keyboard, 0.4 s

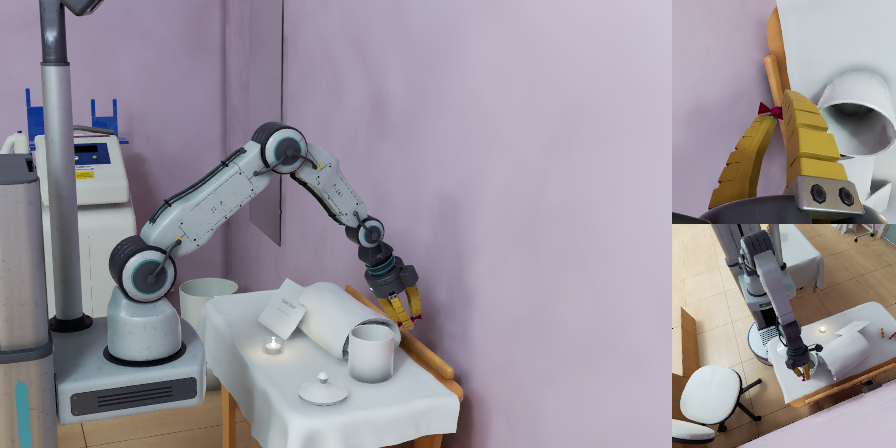R 178 675 1721, 43 88 21, -77 48 -42, 21. Camera 1584, 1 26 97, 100 -3 0

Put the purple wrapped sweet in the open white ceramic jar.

> a70 f4 w13 k9 q15 j6 x4
